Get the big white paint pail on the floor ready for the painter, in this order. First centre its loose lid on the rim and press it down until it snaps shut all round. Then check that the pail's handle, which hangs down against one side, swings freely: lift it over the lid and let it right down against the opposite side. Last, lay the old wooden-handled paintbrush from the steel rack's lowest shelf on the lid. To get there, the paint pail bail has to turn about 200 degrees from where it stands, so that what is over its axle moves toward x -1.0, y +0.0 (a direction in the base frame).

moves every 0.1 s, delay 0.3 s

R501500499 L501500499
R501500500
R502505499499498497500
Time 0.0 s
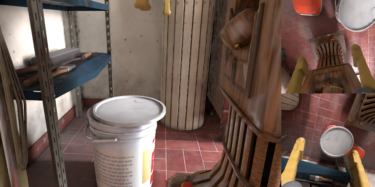C519 R526496490500600500490500401100e554414424 L501495398500600500510500599100e510443323

R503513498498494493500e483508511
R505525497497489488500e478511518
R507535495496483483500e474514524
R508545494494478478500e468518530
R509552493492472475500e464523536
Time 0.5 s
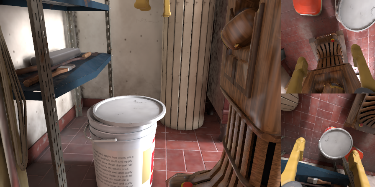C519 R527498490504600499493499400100e553414425 L501495398501600500510500600100e509443323

R509559492490467474500e461529541
R508563491488462474500e460534545
R505568490487458476500e460540548
R500571489484455480500e462546550
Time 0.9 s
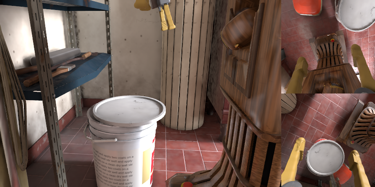C519 R529513488530595496517490402100e546417433 L501495398500600500510500600100e509443323

R494574486482452485500e465552551
R487576481480452491500e470556552
R480576476479453497500e475559552
R472574472478455504500e481561551
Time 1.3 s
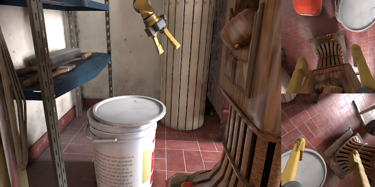C519 R530535485555583502554466423100e536427448 L501495398500600500510500599100e509443323

R465570469477459510500e488561549
R459563467478463515500e495560546
R454553468480468519500e500559543
R451543470483473522500e505555539
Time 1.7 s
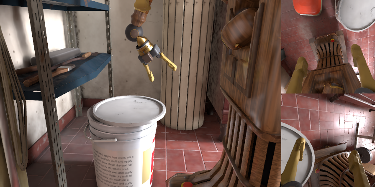C519 R523560477555582512581450471100e528444464 L501495398500600500510500599100e509443323

R450533476485478523500e509551536
R452524482488483523500e511546531
R455515490490487522500e512539526
R461509495493491520500e511532520
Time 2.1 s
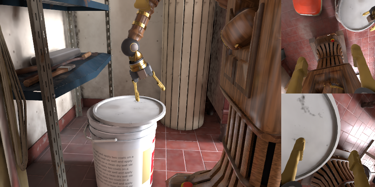C519 R508578467534594509593465513100e528461479 L501495398500600500510500599100e509443323

R467504500495494517500e509527515
R475502501497496513500e507523511
R483500502498497509500e502517505
Re498512500
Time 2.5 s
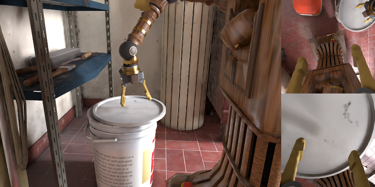C519 R493584463511599502595489530100e533472489 L501495398501600500510500599100e509443323

R498499501500499503500
hold
hold
hold
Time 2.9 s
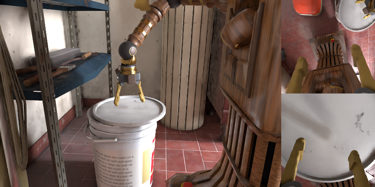C519 R487584464501600500594499533100e536477492 L501495398501600500510500600100e509443323

hold
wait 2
R502498500
R503498500
hold
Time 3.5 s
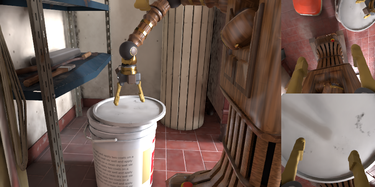C519 R487584464500600500594500533100e536476493 L501495398501600500510500600100e509443323

hold
hold
hold
R501505500
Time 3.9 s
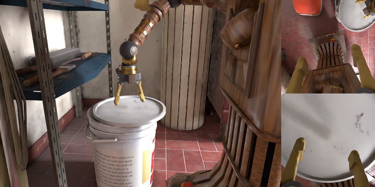C519 R488584464500600500594500533100e537476493 L501495398501600500510500599100e509443323

R501513500
R501517499
R501514499
R502509499
R501506500
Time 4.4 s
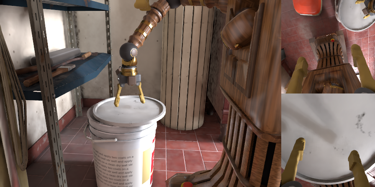C519 R488587464500600500594500533100e536477492 L501495398501600500510500599100e509443323

R497505501
R492504502
R487503502
R485502502
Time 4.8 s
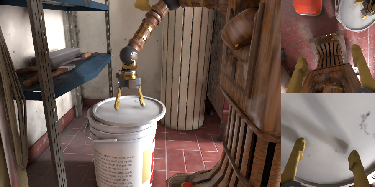C519 R487589463500600500594500533100e534479491 L501495398500600500510500599100e509443323

R486502502
R488502502
R492502501
hold
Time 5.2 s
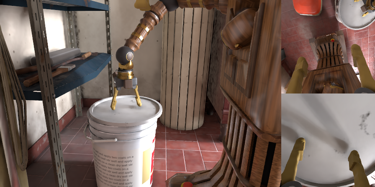C519 R483589464500600500594500533100e533480490 L501495398500600500510500599100e509443323

hold
hold
hold
R501504500
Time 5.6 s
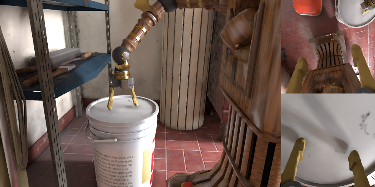C519 R480589464500600500594500533100e531481488 L501495398500600500510500600100e509443323

R501507500
R502510500
R502512500
R502513500
hold
L500500501
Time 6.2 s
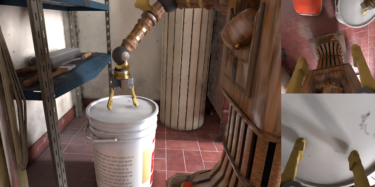C519 R480589464500600500594500533100e531481488 L501495398500600500510500600100e509443323

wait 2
R497494491505498503500
R491477480510496506500
R484472466516493510500e472478462
R481475461518493511500e468482453
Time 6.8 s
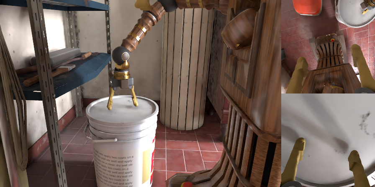C519 R480589464500600500594500533100e531481488 L501495398500600500510500599100e509443323

R486487470514495509500e475498464
R492495482508497505500e487510483
R497497493504499502460e496520499
R494499485506498504460e488514484
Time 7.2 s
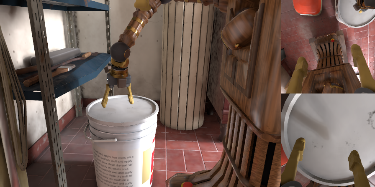C519 R475582455490598516592503539100e525473480 L501495398501600500510500599100e509443323

R486501471512495507460e476511459
R479501455517493511500e467513437
R476501449520492512500
R476503449521491513460
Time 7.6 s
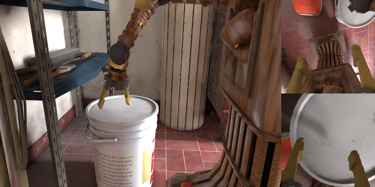C519 R472582450485596523591504542100e522475476 L501495398500600500510500599100e510443323

R476505451521491513460
R480515457521491513460
R483526464520492513470e493553431
R489540475519492513500e501566442
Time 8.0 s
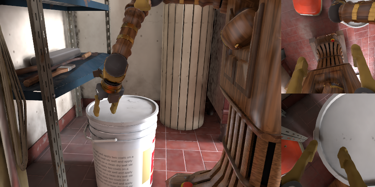C519 R464583434471586541586505551040e513477455 L501495398501600500510500600100e510443323

R494552486517493512500e509580455
R498560495516493511500e518587462
R500562500516493510500e529591466
R502554502514494508500
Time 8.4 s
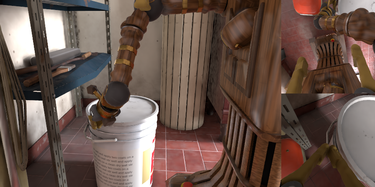C519 R458592423455570556580504559000e509489433 L501495398501600500510500600100e509442323

R503542502511495507500
R503532503508496506500
R503527502507496505500
R505523510506497504500
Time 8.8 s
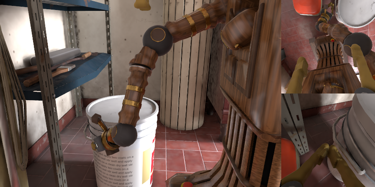C519 R458611422445555563576502565000e515515421 L501495398501600500510500599100e510443323

R507515524e521532508
R507505534e502511523
R504495530
R501489518
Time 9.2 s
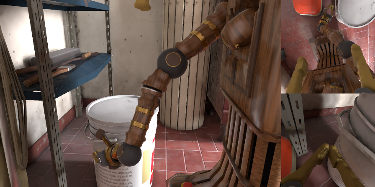C519 R458621423440547565574501567000e526532414 L501495398501600500510500599100e509443323

hold
hold
hold
hold
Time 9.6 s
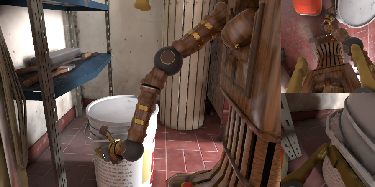C519 R458620431439546565573500568000e524531421 L501495398501600500510500600100e509443323

R502497501
hold
R500494501500502500500
R495485500500509499500
R491474500499516499500
R491463500498520499500
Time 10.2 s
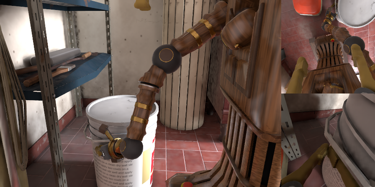C519 R458620431439546565573500568000e523529422 L501495398501600500510500600100e509443323

R495455502498522498500
R502455502497523498500
R509459501497523498500
R513465500497523498500
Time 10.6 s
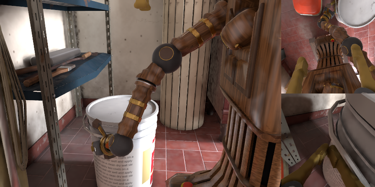C519 R455613431451546574584501555000e522528419 L501495398501600500510500600100e509443323

R513472496495523498500
R508479485490521499500
R503480478485519501500
R499473479482516503500
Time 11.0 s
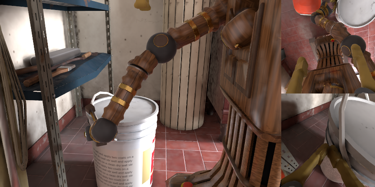C519 R457601431472550582595501532000e518520418 L501495398501600500510500599100e509443323

R497463490482514503528e483468520
R496457509485511503500e479460540
R496457526489509502540
R495459538492507502532
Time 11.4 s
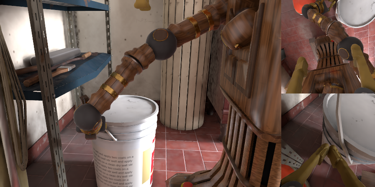C519 R456594425488563577599505511000e517517414 L501495398501600500510500599100e509443323

R495467543493505501500
R498488547
R501508546498502500500
R504517535
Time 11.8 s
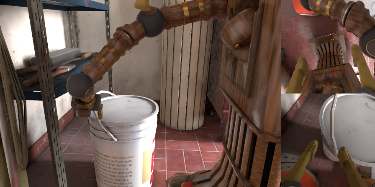C519 R454581432494572569600508500048e510501430 L501495398501600500510500599100e509443323

R510512522e504516509
R524501510499499501500e503501521
R540491504498499502500
R552480497497498503500
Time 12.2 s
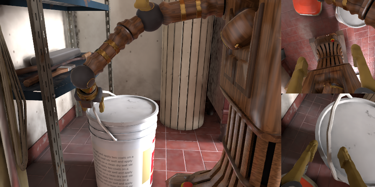C519 R454583445495574567600508498048e510497441 L501495398501600500510500600100e509443323

R561475491496498503500e507468535
R568479489495497503500e508475533
R571486489495497504500e509484528 Le497506502
R571498489496496506500e508494522
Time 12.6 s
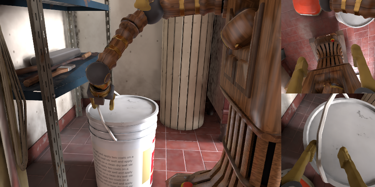C519 R465580446492575566599511500049e511491452 L501495398501600500510500599100e509443323

R569510491496495508500e505508514
R565522492496494508500e503518508
R558529494496495508500e502528504
R549527495496496506500
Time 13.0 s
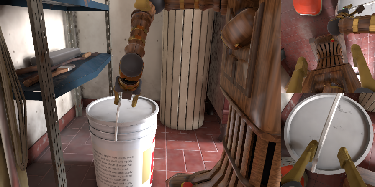C519 R487576443484578561598518504048e515483463 L501495398501600500510500600100e510442323

R539519494497497505500
R526506490
R510496482498499501500
R490490468496501498500e494499484
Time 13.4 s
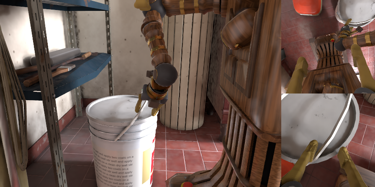C519 R505585441473578556596527508048e516489465 L501495398501600500510500599100e510442323

R474494457493503495500e493499482
R468503456491505493500e494505482
R473513464491505493500
R483522480493503496500
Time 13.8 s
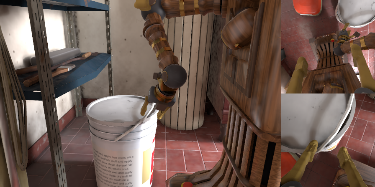C519 R507584434472580553596528508048e515492462 L501495398501600500510500600100e510442323

R494528494
R502531502
R508531505e504526499
R511530505
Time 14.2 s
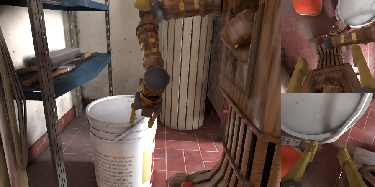C519 R499589423481586547598521501048e513493456 L501495398501600500510500599100e510443323

R510530504
R508529503
R505526502
R502521501
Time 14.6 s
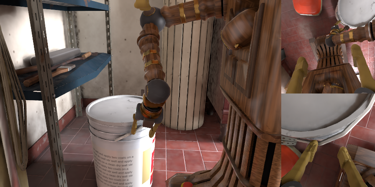C519 R501599425481586546598521501048e514500455 L501495398501600500510500599100e510442323

R501515501
hold
hold
hold
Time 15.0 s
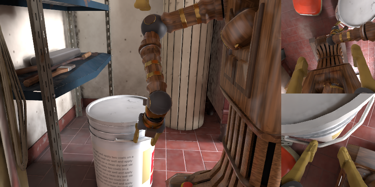C519 R502607425481586546598521501048e514506453 L501495398501600500510500599100e510442323

R501484497501498499500e499495501
R500467494503496499500e496484500
R498448491505493499500e493471499
R497437491506492499500e492463497
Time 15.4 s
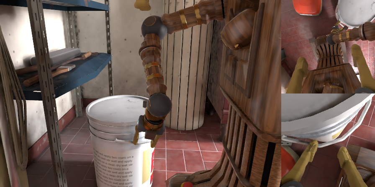C519 R502609425480586546598522501048e515507453 L501495398501600500510500600100e510442323

R491433496507490499500e493456499
R484433504508489498506e496453504
R473441517509487498500e500453509
R463450528510486498511e504458515
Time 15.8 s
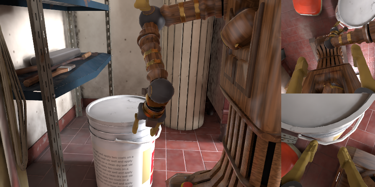C519 R501593423478584549597520509048e513499453 L501495398501600500510500600100e510442323

R456459537510485498500e507465518
R452465542510486498505e509473520
R451468544510486498500e510475520
R451469545510486499504e510480518
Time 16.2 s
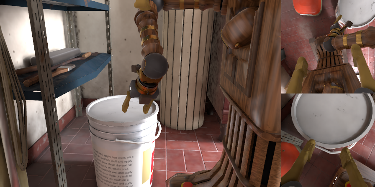C519 R492574428472580553595517526059e512483456 L501495398501600500510500599100e510442323

R450469544510486499500e510483517
R450469544509486499505
R451469544509486498500
R451469544509486499504
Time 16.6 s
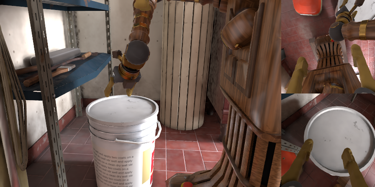C519 R476564442465575556590511542068e516473463 L501495398501600500510500599100e510442323

R451470544510486499500e506493508
R451470544510486499505e506497509
R451470544510485499500
R450470543509485499503
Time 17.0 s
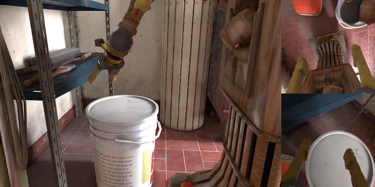C519 R459555456458570557583504556077e520466469 L501495398501600500510500600100e510442323

R447473540509485499500
R443477535509486498500e490516490
R438483526509486499500e481528480
R436490518509487499500e476540472
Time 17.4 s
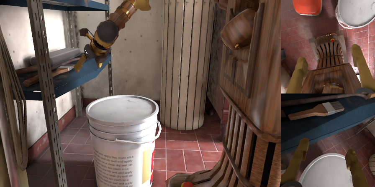C519 R443545471450565557572495569085e523463472 L501495398500600500510500600100e510442323

R440496510508488499500
R449498505506490499500
R467499501504493500500
hold
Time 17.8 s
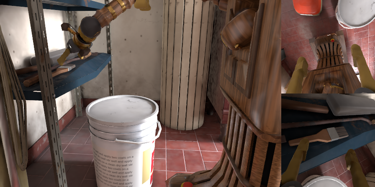C519 R422540480443560556561486578085e520467469 L501495398500600500510500600100e510442323

R497500498
R502500498500499501500
hold
hold
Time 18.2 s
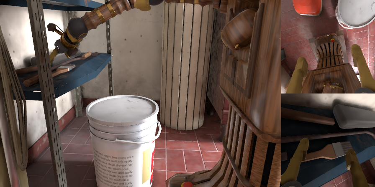C519 R410540481440559554555482581085e515475461 L501495398500600500510500599100e510442323

R498505500
R494512501500501501500
R492521500
R496524500
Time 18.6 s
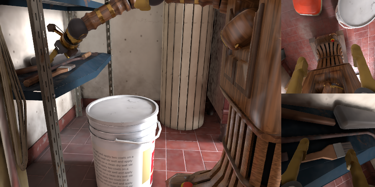C519 R410540481439558554555482582085e515476461 L501495398501600500510500599100e510442323

R500520499
R505515499499501500500
R516509497496504498500
R529505495492507497500
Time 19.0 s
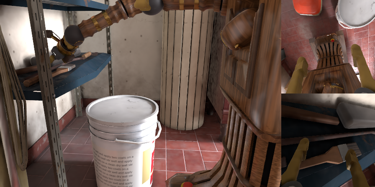C519 R406547482439558554556483581085e512484456 L501495398501600500510500599100e510442323

R536503495488510495500
R536502495487511494500e505494514
R532502493486512493500
R529502491486512493484
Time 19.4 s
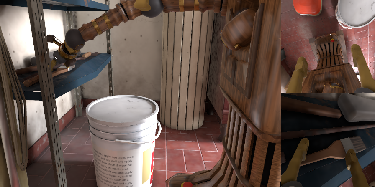C519 R410551481443562554559486579085e512486456 L501495398501600500510500599100e510442323

R527501492486512493500
R525501494486512493473
R525501497486512493500
R525501500486512493496
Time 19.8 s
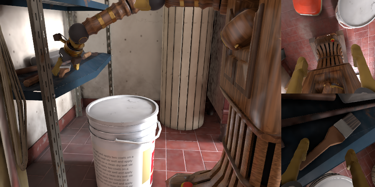C519 R419552479455574550569493573080e515480462 L501495398501600500510500599100e510443323

R525500502486512493500
R522500504487511493500
R508502508491508495500
R494504511495504497500
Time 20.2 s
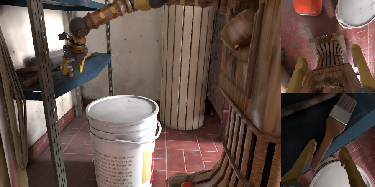C519 R426553478467584543577498563054e516478466 L501495398501600500510500600100e510443323

R491504509
R496502505499500500503
R502502503500500500495
hold
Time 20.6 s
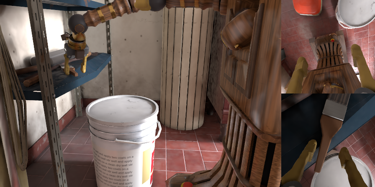C519 R427554480475590536582500557054e516480466 L501495398500600500510500600100e510442323

hold
R507501502502501500500
hold
R507501502502501500460
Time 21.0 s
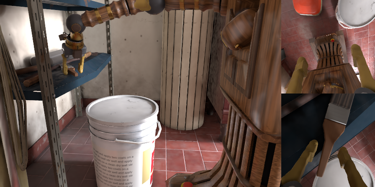C519 R425554481475590535582501557049e515483463 L501495398500600500510500600100e510442323

R507501502501501499460
R507501502501500499460
R507501502501500499500
hold
